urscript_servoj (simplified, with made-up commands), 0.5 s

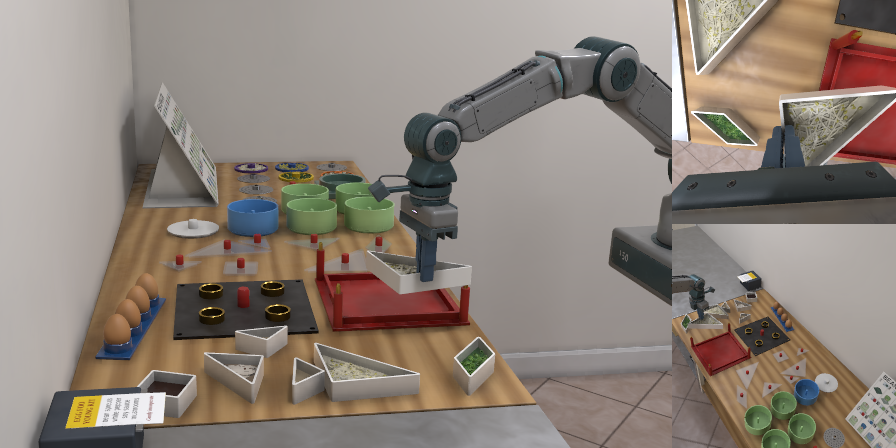R joints -19 52 -6 59 5 68 4, 696 189 130, 0 0 -100, 17 -99 0, 3. Torso joints 514. Base. Camera 1130 1410 609, -22 -93 -30, -98 22 2
servoj([-0.3351, 0.9140, -0.0974, 1.0357, 0.0824, 1.1942, 0.0784])
rq_move(248)
set_torso([0.514])
set_base([0.000, 0.000, 0.0000])

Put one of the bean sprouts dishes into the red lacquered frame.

servoj([-0.2742, 0.7979, -0.2550, 1.2780, 0.2046, 1.0896, 0.5562])
rq_move(254)
